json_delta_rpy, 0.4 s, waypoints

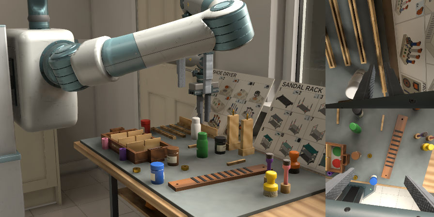R 458 -252 310, 0 0 -100, 0 -100 0, 128. L 781 134 78, 0 0 -100, 100 0 0, 24. Base. Camera -323 -1366 541, 50 84 -22, 86 -52 -1

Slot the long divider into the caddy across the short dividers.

{"right": {"position": {"x": 0.4, "y": 0.0, "z": -0.2}}, "left": {"position": {"x": -0.1, "y": 0.1, "z": -37.6}, "rotation": {"roll": 0.0, "pitch": -0.3, "yaw": 0.0}}, "base": {"forward": 0.0, "left": -0.1, "turn_left": 0.0}}
